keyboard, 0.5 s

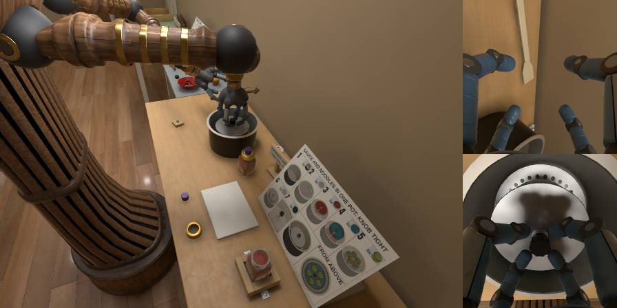R 27 662 935, 0 100 0, -46 0 -89, 44, tips 0 -32 178, 32 0 178, 0 31 179, -32 0 179. L -26 635 1197, 72 65 26, 14 -50 86, 100, tips 0 60 179, 60 0 179, 0 -60 179, -59 0 179. Base. Camera 804, 2 69 73, 100 -3 0

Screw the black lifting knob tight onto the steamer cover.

R> q13 x33 thumb 0 11 0 index -10 -1 0 middle 0 -10 0 ring 10 0 0
